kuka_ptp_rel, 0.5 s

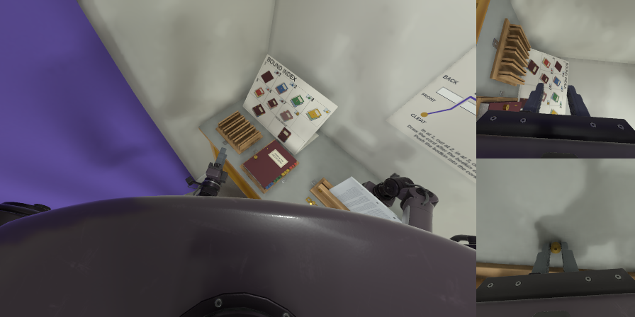R joints 0 28 29 51 -47 -56 -134, 331 -545 16, 0 0 -100, -60 -80 0, 19. L joints -16 23 -50 89 43 17 -69, 430 86 193, 98 -21 -5, 5 -1 100, 40. Torso joints 914. Base. Camera 114 2 843, 42 3 -91, 8 -100 0

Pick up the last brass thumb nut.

R: PTP_REL {A1 -1.39, A2 -0.78, A3 1.68, A4 5.17, A5 -3.69, A6 -3.06, A7 3.19}
R: GRIP(0.0)
